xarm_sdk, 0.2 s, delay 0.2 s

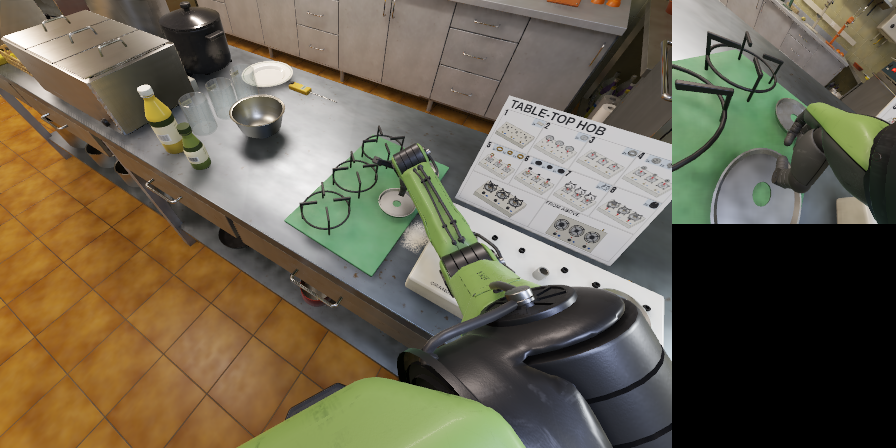R 556 -483 29, -1 0 -100, 53 -85 -1, 9, tips 18 30 107, 18 64 108, 6 44 74, -10 40 66. Base. Head -26 54. Camera 116 -32 677, 52 -25 -81, -44 -90 0
arm.set_servo_cartesian([555.7, -483.0, 28.6, -179.7, 0.4, 32.1])
arm.set_gripper_position(82)
arm.move_thumb(17.7, 29.7, 106.7)
arm.move_index(18.0, 64.2, 108.0)
arm.move_middle(6.4, 43.7, 73.9)
arm.move_ring(-10.2, 40.2, 66.0)
base.move(0.0, 0.0, 0.0)
head.move(-25.9, 54.5)

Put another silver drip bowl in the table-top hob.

arm.set_servo_cartesian([556.0, -482.3, 27.0, -179.8, 0.2, 32.1])
arm.move_thumb(17.8, 30.1, 106.4)
arm.move_index(18.0, 63.6, 107.5)
arm.move_middle(6.4, 43.8, 73.8)
arm.move_ring(-10.3, 40.2, 66.1)
head.move(-25.8, 54.5)
